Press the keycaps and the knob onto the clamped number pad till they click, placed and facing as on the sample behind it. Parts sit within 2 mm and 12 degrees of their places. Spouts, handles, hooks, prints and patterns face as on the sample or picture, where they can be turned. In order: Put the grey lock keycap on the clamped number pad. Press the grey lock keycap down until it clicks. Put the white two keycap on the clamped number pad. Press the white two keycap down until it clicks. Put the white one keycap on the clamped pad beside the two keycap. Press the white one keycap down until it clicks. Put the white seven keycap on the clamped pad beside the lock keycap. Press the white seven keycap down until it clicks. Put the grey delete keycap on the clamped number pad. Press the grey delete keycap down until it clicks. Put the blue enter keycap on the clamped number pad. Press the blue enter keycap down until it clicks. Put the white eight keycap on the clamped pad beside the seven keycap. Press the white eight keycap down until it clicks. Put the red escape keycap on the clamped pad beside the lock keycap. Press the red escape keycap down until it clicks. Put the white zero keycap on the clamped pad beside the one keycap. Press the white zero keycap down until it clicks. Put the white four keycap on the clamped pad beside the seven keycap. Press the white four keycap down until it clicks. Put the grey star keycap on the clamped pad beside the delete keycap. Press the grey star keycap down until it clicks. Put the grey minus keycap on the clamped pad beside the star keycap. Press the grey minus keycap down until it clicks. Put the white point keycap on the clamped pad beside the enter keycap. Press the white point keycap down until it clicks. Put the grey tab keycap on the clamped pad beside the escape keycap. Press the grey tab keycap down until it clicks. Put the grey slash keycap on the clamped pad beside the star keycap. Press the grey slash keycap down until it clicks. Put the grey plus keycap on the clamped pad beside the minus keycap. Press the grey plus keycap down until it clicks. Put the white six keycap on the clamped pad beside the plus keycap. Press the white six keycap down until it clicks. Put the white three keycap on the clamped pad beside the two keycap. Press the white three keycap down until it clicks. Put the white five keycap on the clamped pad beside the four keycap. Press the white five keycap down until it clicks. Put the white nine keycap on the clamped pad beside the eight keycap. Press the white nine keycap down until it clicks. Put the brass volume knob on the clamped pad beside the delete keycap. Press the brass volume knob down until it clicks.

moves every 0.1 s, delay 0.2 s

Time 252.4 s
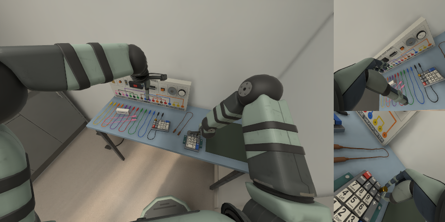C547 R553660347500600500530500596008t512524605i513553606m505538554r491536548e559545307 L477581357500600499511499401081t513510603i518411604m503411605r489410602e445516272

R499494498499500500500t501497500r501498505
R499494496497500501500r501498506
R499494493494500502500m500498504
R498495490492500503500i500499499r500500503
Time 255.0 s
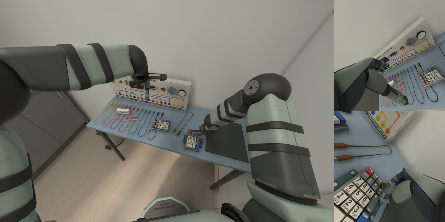C547 R553659345496599490530510595010t513521605i514550603m506536562r492534555e562543307 L476582357500600500511500401081t513510603i518411604m503411605r489410602e446516274

Ri499523503
R498520493i499524503
Ri499525502
Ri499527502
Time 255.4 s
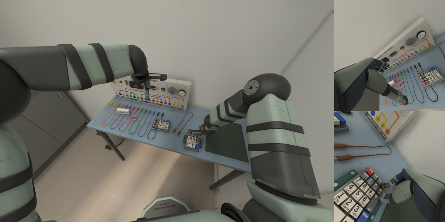C547 R553659346496600491530510595010t513521605i513551604m506537562r492534555e562544308 L477581358500600500511500401081t513510603i518411604m503411605r489410602e446516275

R498518494t500501500i498527502
R499507494t500497500i499531501
R499493495t500494500i500536499
R500474498t500490500i501538495
R501456500t500489500i501523495e508466478
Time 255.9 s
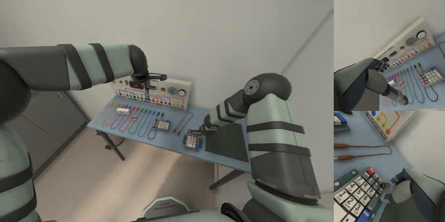C547 R553657343496599488530513595022t513519605i512570607m506537562r492534555e562541306 L477581357500600499511499401081t513510603i518411604m503411605r489410602e446516274

R502451496t500488500i500496500e510465474
R505457495500500499500t500491500i499487503e509472476
R514468497501500499500i499486503e512481481
R524478500503500499500
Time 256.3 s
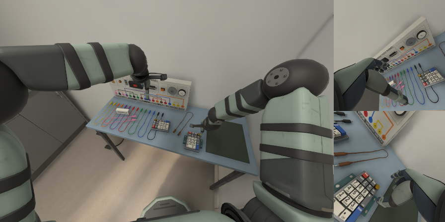C547 R553642342495599487530514595042t513507605i513586603m506537562r492534555e565527294 L477581356500600499511499401081t513510603i518411604m503411605r489410602e445516271

R535489502504500499500
R544495502505500498500
R547498501506500498500
R546498499506500498500
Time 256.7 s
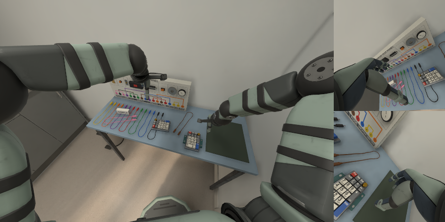C547 R565635343497600491530509595040t513503605i512576606m506537562r492534555e575524288 L477581357500600499511499401081t513510603i518411604m503411605r489410602e446516272

R539499499505500498500
R530499499504500499500
R518499500
R509499500501500499500
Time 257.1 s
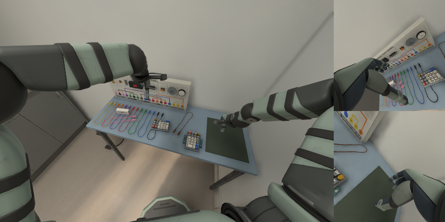C547 R583634343499600499530501595040t513503605i512576606m506537562r492534555e586526282 L476581357500600499511499401081t513510603i518411604m503411605r489410602e445516272

hold
hold
hold
hold
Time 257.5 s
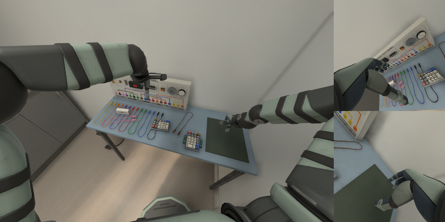C547 R586634343500600500530500596040t513503605i512576606m506537562r492534555e588527281 L476581357500600499511499401081t513510603i518411604m503411605r489410602e445516272

hold
hold
hold
hold
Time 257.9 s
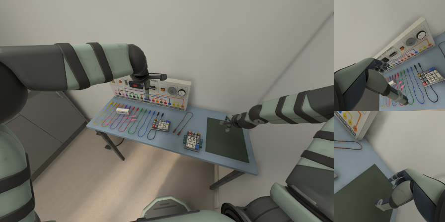C547 R586634343500600500530500595040t513503605i512576606m506537562r492534555e588527281 L476581357500600499511499401081t513510603i518411604m503411605r489410602e445516272

hold
hold
hold
hold
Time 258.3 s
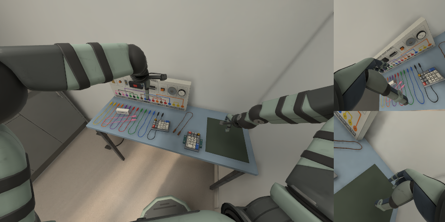C547 R586634343500600500530500595040t513503605i512576606m506537562r492534555e588527281 L476581357500600499511499401081t513510603i518411604m503411605r489410602e445516272

done
